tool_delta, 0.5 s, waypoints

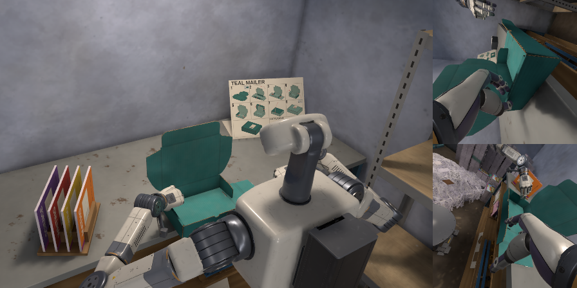R 323 981 1198, -13 99 -4, -94 -13 -30, 96, tips 15 -13 123, 24 106 124, 6 106 126, -10 40 66, -22 39 60. L -96 1009 1141, -22 73 65, -87 15 -46, 21, tips 15 -29 125, 23 -64 125, 7 -65 125, -10 -41 65, -21 -39 59. Base. Camera 1923, 4 54 84, 100 -8 0

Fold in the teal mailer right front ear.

R503500506t500500500i500500500m500500500r500500500l500500500 L495422509488518497501t500500500i500499501m500500500r500500501l501500499 B500500500
